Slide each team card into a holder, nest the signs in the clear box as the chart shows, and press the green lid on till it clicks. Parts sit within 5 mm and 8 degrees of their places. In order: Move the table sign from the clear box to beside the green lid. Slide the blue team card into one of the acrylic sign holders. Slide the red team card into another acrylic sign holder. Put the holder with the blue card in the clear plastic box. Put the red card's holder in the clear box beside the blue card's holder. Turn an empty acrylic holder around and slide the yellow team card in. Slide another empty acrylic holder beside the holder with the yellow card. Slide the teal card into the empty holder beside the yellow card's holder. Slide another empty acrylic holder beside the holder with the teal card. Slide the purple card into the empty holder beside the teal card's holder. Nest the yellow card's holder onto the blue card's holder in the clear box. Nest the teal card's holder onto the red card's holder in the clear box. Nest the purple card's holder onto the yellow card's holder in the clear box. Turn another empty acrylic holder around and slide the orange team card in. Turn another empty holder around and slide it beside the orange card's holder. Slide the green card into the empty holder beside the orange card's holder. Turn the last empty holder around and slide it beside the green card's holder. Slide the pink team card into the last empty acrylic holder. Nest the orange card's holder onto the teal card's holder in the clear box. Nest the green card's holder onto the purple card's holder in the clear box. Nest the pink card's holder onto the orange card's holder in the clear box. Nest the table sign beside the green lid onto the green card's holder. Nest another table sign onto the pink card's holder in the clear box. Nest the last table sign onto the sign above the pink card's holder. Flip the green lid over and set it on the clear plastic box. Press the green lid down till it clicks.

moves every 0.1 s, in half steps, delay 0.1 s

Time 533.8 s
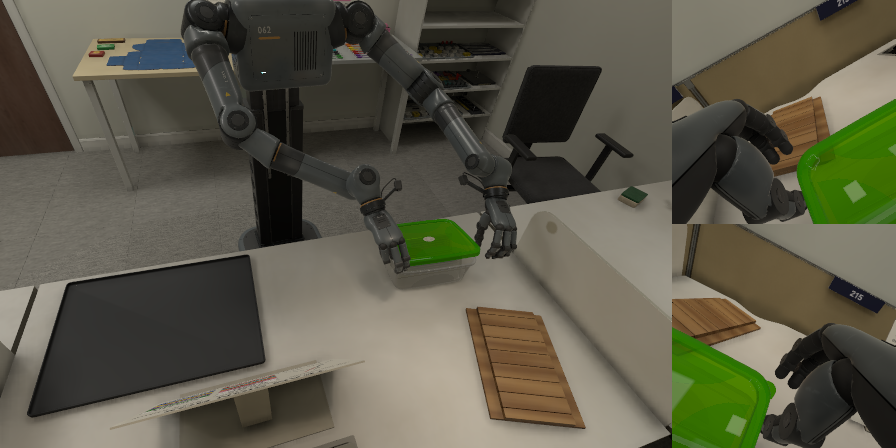C542 R550671403528594480523473407041t518518623i526576624m506575625r487540567e446615462 L612671419484594469479528594041t517482624i526424625m506424624r485424621e579610535

R510504501497500497500t504501500 L492506490496500499500
R510508501495500496500 L491510489496500501500
R512510501 L491510489494500500500t504499500
R510510503497500497500 L492510492
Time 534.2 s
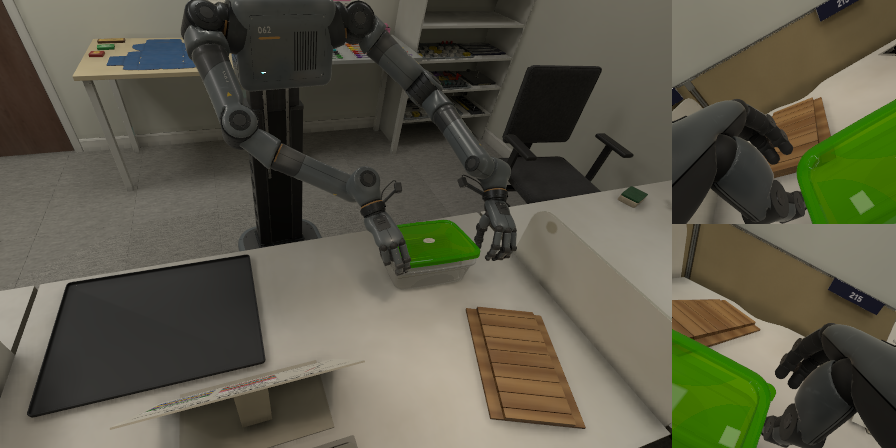C542 R550672402529593477523470408042t516517623i526576624m506575625r487540567e447615463 L612672418484593467479530593042t517482623i526424625m506424624r485424621e578611534

R509508505495500496500 L491512493496498501500
L491506495496498501500t506498501
hold
Rt506503501
